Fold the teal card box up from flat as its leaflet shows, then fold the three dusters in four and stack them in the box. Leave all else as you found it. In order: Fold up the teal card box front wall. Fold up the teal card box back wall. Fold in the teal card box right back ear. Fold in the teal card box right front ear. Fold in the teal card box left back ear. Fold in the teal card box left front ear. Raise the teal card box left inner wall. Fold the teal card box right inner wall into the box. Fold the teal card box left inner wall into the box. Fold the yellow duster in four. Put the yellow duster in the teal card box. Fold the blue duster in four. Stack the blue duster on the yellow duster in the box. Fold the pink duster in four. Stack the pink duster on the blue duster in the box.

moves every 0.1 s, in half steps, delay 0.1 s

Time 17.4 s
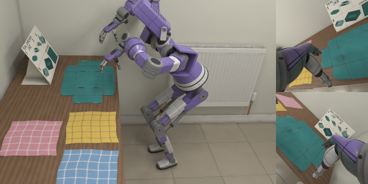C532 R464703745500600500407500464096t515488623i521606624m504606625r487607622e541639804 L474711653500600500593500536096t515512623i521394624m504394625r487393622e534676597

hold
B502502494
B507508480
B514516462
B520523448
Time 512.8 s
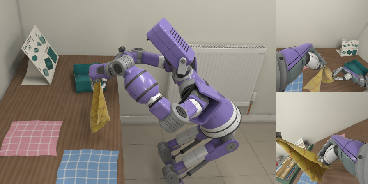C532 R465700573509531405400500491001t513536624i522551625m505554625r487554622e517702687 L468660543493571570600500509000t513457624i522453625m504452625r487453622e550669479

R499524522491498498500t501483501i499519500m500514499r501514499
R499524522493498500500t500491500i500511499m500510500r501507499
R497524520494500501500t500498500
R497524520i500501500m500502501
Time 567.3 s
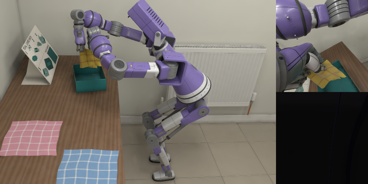C532 R425696687491594533523534409000t517536625i521552626m505550625r487548622e477673726 L444696691496598520524520405001t514466625i521451625m508450626r487452622e487684602

R489500534496500499500 L491500536
R488500543493500500500 L488500543
R487500548494500498500 L486500545
R486500545494500498500 L488500543
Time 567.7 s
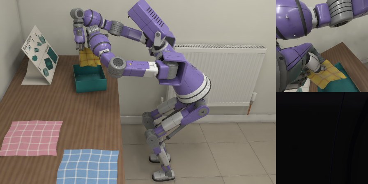C532 R423696695492595530523531408000t517536625i521552626m505550625r487547622e477673730 L442697698496598520524520405001t514466625i521451625m508450626r487452622e485683610

R488502543494500498500 L488502543
R488502543494498498500 L488502543500500503500
R488502543496498499500 L489502542
R489502542494500501500 L490502540
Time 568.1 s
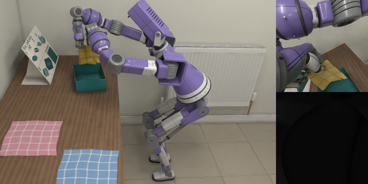C532 R421697703494596526524527407000t517536625i521552626m505550625r487547622e477673732 L440697706496598520524520405001t514466625i521451625m508450626r487452622e484682617

R490502540494500498500 L490502540500498500500e501488536
R490504540494500498500 L490504540
R488510539 L489510542
R488518543 L489518542e500498543
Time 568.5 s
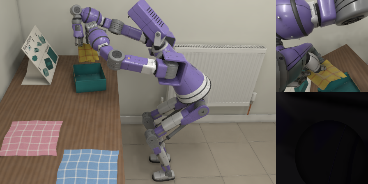C532 R418697712494598521524522405000t517536625i521552626m505550625r487547622e478672733 L437697716495598520524520405001t514466625i521451625m508450626r487452621e484680628

R490526540500500500500 L489526542e502494537
R492532534 L492530534e502494527
R494538521498500499500 L496536522e500500513
R496536509 L497540510e501500496
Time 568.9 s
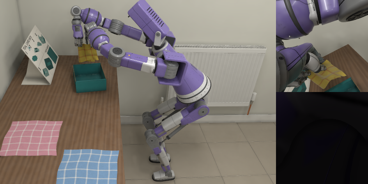C532 R416703720495598521524521405000t517536625i521552626m505550625r487547622e477674737 L435703724495598520524520405001t514466625i521451625m508450626r487452622e484680634

R498544499 L500546500e498506486
R501546496 L500548493e496514482
R503538490 L503540490
R505530484 L505532484
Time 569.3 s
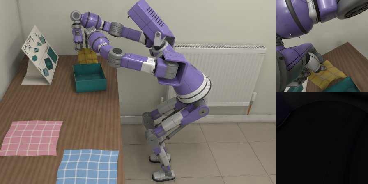C532 R416712720495598520524521405000t517536625i521552626m505550625r487547622e477682742 L435712723495598520524520405001t514466625i521451625m508450626r487452622e484682631

R508520473 L507520470
R510514463 L510514460
R512512454 L512512454
R512512454 L512512454
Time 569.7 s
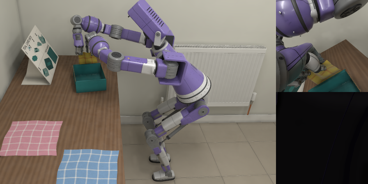C532 R418716715495598521524521405000t517536625i521552626m505550625r487547622e477686744 L437716718495598520524521405001t514466625i521451625m508450626r487452621e483684624

R511512456e500508500 L511512456
R511514456 L511514458
R510514457 L511516458
R510514460 L510514460
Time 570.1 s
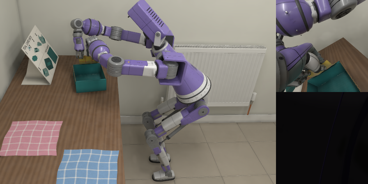C532 R420719704495598521524521405000t517536625i521552626m505550625r487547622e477689743 L439719708495598520524521405001t514466625i521451625m508450626r487453621e485687612

R508512469 L510512467
R505508476 L507508478
R502504487 L504506488
L501502496
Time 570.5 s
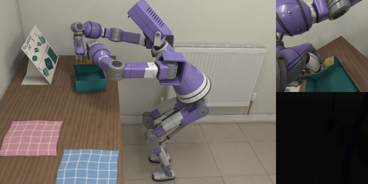C532 R422721698495598521524521405000t517536625i521552626m505550625r487547622e476690742 L441722702495598520524521405001t514466625i521451625m508450626r487452621e486688607

hold
hold
hold
hold
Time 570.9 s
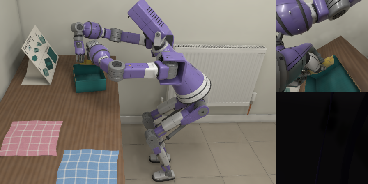C532 R422722698495598520524521405000t517536625i521552626m505550625r487547622e476691742 L441722702495598520524521405001t514466625i521451625m508450626r487452621e486688606

hold
hold
hold
R501506496 L501504496
R502510491 L503510490
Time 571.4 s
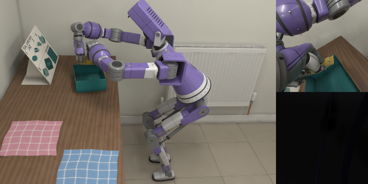C532 R422722698495598520524521405000t517536625i521552626m505550625r487547622e476691742 L441722701495598520524520405001t514466625i521451625m508450626r487452621e486689606

R502516487497498500500 L504516485
R505520484496498499500 L506520482497500500500
R506522482 L504522481496500499500
R504524481498500499500 L504524481
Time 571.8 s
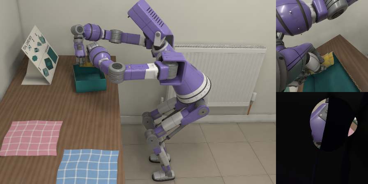C532 R423726694495598518525519405000t517536625i521552626m505551625r487547622e476694742 L442726698495598518524519405001t514466625i521451625m508450626r487452621e487690603

R503526482497500498500 L506524482498498499500
R503526482496500499500 L506524482496498499500e504502488
R504524485496500499500 L505524484496500499500e504500488
R505524486496500499500 L504524485496500499500
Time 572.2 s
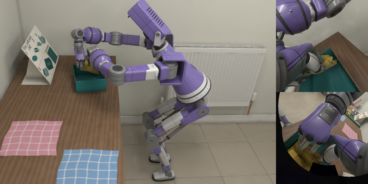C532 R424731691496599516525517405000t517536625i521552626m505550625r487547622e476697741 L443731694495599516525517405001t514466625i521451625m508450626r487452622e488692600

R504526485496500499500 L504528485496500499500
R502526487496500499500 L504526485496500499500
R502526487494500498500 L504526485494500498500
R504526485494500498500 L504524485
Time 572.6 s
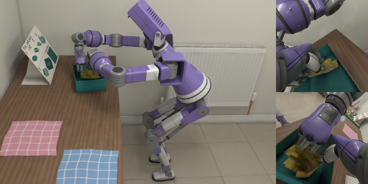C532 R425737687497599513525513404000t517536625i521552626m505551625r487547622e477701741 L443737691496599513525513404001t514466625i521451625m508450626r487452621e488694598

R505524484494500498500 L505524484494500498500
R503524482493498500500 L506524482494500498500
R504524481493498500500 L506524482494498498500
R504522481494500498500 L504522481494498498500
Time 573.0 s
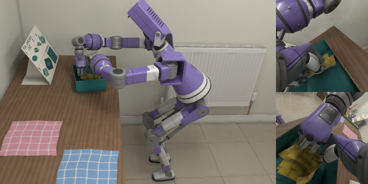C532 R426742683498600508526508404000t517536625i521552626m505551625r487547622e477705741 L445742687498600509525509404001t514466625i521451625m508450626r487452621e489695597

R504522481494500498500 L506520479494500498500
R504520481496500499500 L506520479494500498500
R506520479496500499500e501508498 L506520479494500498500e507496490
R506518479494500498500 L507520478494500498500
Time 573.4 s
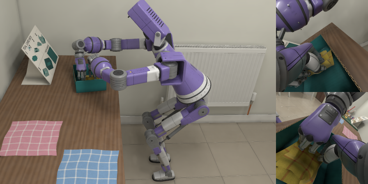C532 R427746679499600504525504403000t517536625i521552626m505551625r487547622e477708739 L446746683499600504525505403001t514467625i521451625m508450626r487453621e490696595

R506518479494500498500 L505516476496500499500
R505518476496500499500 L505518476496500499500
R504512481497500500500 L506514479496500499500
R504510485497500500500 L504510485
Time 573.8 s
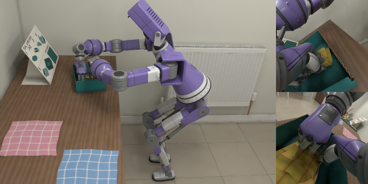C532 R428749675500600501525501403000t517536625i521552626m505551625r487548622e478710738 L447749678499600502525502403001t514467625i521451625m508450626r487453621e491696592

Ri498477489 L503506492
R501504498498500499500 L502504497498498499500
hold
L498502499
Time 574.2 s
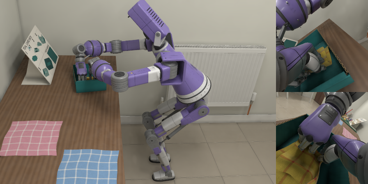C532 R428750673500600500525500403000t517537625i521552626m505551626r487548622e478711738 L447750677500600501525501403001t514467625i521451625m508451626r487453621e492696591

hold
Ri498477489 Lt505463483m497511494
Rt501526488i499485493m500495496r500503500 L500502500t504471489i498512495m496506496r501499499
Rt499508496i500499498m499505499r500510501 Lt502489496i500496500m496497498r500490501
Rt497495499i499509499m499511499r500513500 Lt501501499i501492499m497488499r499484501
Rt497493500i498513500m499510500r501510499 Lt502504500i502486501m499488500r500488500
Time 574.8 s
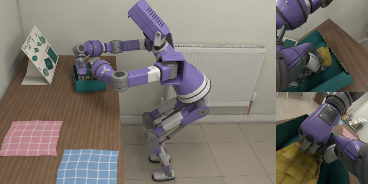C532 R428750673500600500525500403002t518538624i523554626m504555625r487554623e478711738 L447750677500600500525500403003t514465625i520449626m505447625r487447622e492696591

Rt497491500i498511499m500508500r500508499 Lt501506500i501486499m499489500r501492500
Rt499495501i499504500m500503501r500504500 Lt500503500i501491499m499496500r501497500
Rt500499500i500499500m500500501r500502500 Li500499500r500499500
Rt500502500i501501500m500501500r500499500 Lm500501500
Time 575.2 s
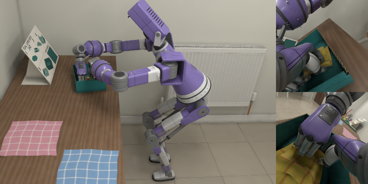C532 R428750673500600500525500403020t515529624i520565625m504564625r487564622e478711738 L447750677500600500525500403020t515470624i521435625m504436625r488436622e492696591

Rt501508498i500498499m500498499r500496500 Lt500498500i500499500m501500500r500502500
Ri500498499 Lt501493499i500501499m501501500r500504500
Rt501507498i500497499r500497500 Lt501491498i500502499m500502500
Rt500505499i500497500m500498500
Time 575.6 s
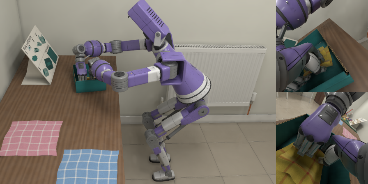C532 R428750673500600500525500403011t516536623i521563624m504563625r488560622e478711738 L447750677500600500525500403015t515466624i521436625m504437625r488439622e491696591

Rt500503500 Lt500497500
Rt500501500i500499500 Lt500501500i500499500r500501500
Rt500499501r500499500 Lt499502501
Rt500498501i500501500r500498500 Lr500501500
R500500497t500497501 Lt500502501r500501500
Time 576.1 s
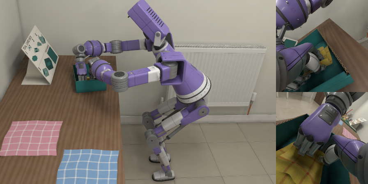C532 R428750673500600500525500403007t516539623i521561624m504561625r488559622e478711738 L447750677500600500525500403011t515463623i521437625m504438625r488441622e491696591

hold
Lt500502500
Rt499498500
Ri500501500
Rt500499501i500501501
R502500497t500499501 L501500498
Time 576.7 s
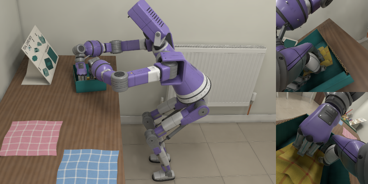C532 R428750673500600500525500403011t515535623i521562625m504561625r488557622e478711737 L447750677500600500525500403013t515465624i521437625m504438625r488442622e491696591

R503498492 L501498496
R504496485r500499500 L502494491
R504492481t500501500 L504488485500502500500t500504501i500500501m500499501r500495500
R506488479 L504484481
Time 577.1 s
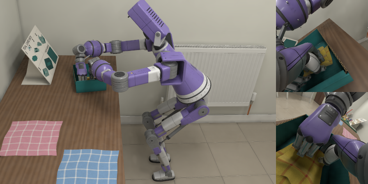C532 R429750672500600500525500403012t515535624i521563626m504561625r488557622e478711737 L447750676500600500525500403013t515466624i521437625m504438625r488442622e492696591

R503484482 L504480481m500499500
R504480485i500499500 L504478485r500498500
R503476490 L504478488
R503474492 L503476492
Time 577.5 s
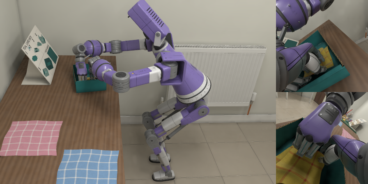C532 R430746667500600500525500403011t515535624i521562626m504561625r488556622e477709734 L448745672500600500525500403018t515469625i521437626m504437625r488436622e494694587

R501472496 L502474494
R501472498t500495500i500501500m500503501r500507500 L502474497e501480498
R500474500 L502476497
R500472500m500502500 L501474498
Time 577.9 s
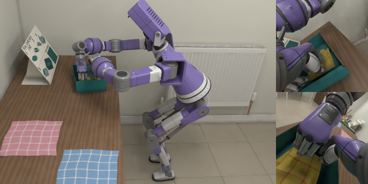C532 R430741667500600500525500403012t515535624i521562626m504562625r488558622e476707734 L449740671500600500525500403018t515469625i521437626m504437625r488436622e494692586

R500472500 L503474500
R499472502 L503472500
R499474502 L503474500
R499472502 L501474498
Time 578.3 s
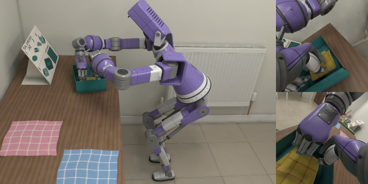C532 R430734667500600500525500403017t515531624i521563626m504563625r488563622e476703733 L449734671500600500525500403018t515469625i521437626m504437625r488436622e495688586

R499472502 L503472500
R499472502 L503470500
R498472503 L503472500
R498474503 L503476500
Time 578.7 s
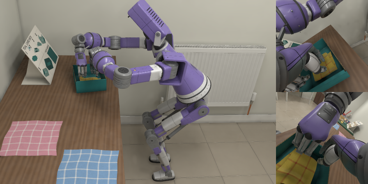C532 R430729667500600500525500403018t515531624i521563626m504563625r488563622e475700733 L450728671500600500525500403018t515469625i521437626m504437625r488436622e495686586

R496480502 L502480501
R497488500 L502488501
R500494500 L500496500
hold
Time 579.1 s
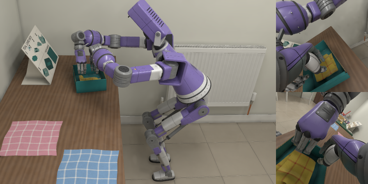C532 R429725668500600500525500403018t515531624i521563626m504563625r488563622e475698732 L450725671500600500525500403018t515469625i521437626m504437625r488436622e495685586

hold
L500500500
R499500504500504500500t500495500i500505500m500505500r500505500 L500498493500496500500t500505500i500496500m500495500r500495500
R498498513500510500500t500489500i500511500m500510500r500510500e504496525 L500496483500492500500t500511500i500490500m500490500r500490500e511488488
R498494523500520500500t500485500i500515500m500515500r500511500e506498539 L500494470500486500500t500515500i500485500m500486500r500489500
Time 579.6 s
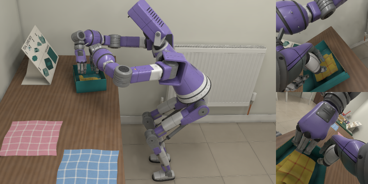C532 R429725668500600500523500403023t515528624i521566626m504566625r488566622e475698734 L450724669500600500527500404023t515472625i521434626m504434625r488433622e496684584

R498488533500528500500t500487500i500512500m500512500r500511500 L500490457500480500500t500513500i500487500m500488500r500488500
R497488538500532500500r500508500 L498488449498476499500
R496488539500534500500t500497500r500505500 L498488446498474499500
R495490536500534500500i500501500 L497488450500474500500
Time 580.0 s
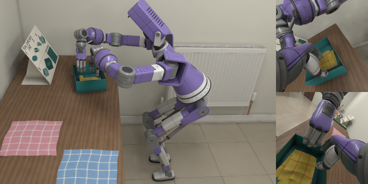C532 R428723675500600500503500400051t515514625i521579626m504580625r487579622e477699745 L450722660500600500541500409051t515486625i521420626m504420625r487420622e502681577

R496490532500532500500 L495490454500474500500
R498492529500534500500 L494490458500474500500
R498492523500534500500 L494492465498476499500
R498494519500534500500 L493494472498474499500
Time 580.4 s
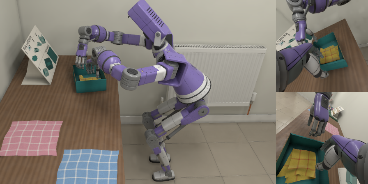C532 R428721681500600500482500402052t515513625i521580626m504580625r487580622e480699751 L449721652500600500555500417052t515487625i521420626m504420625r487419622e506681572

R499494512500532500500 L492494481500474500500e514482491
R498496509500534500500e512492524 L490494483500472500500e514482495
R500496507500532500500 L489496484499472502500
R500494507499534502500 L489496484500472500500
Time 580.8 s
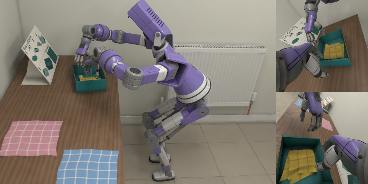C532 R427719684500600500455500411052t515513625i521580626m504580625r487580622e483698758 L447719647501600500572500431052t515487625i521420626m504420625r488419622e509677570

R501498506500534500500 L488498486500472500500
R498496506500534500500 L487496488500472500500
R499496504500532500500 L486496489499472502500
R501496506500534500500 L484496488499470502500
